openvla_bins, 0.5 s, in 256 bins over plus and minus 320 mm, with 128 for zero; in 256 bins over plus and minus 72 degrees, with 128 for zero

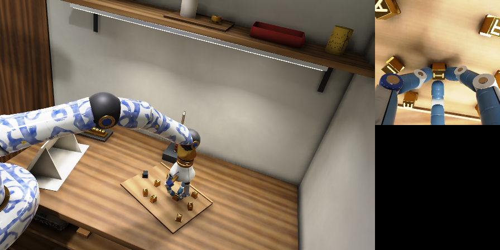R -35 262 1078, -17 85 50, -51 -51 70, 14, tips 0 -16 147, 15 10 147, -9 6 144. Base. Camera 801, 17 -85 -50

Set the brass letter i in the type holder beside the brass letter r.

125 114 128 129 123 124 1 128 128 128 128 128 128 128 128 128 128 128 128
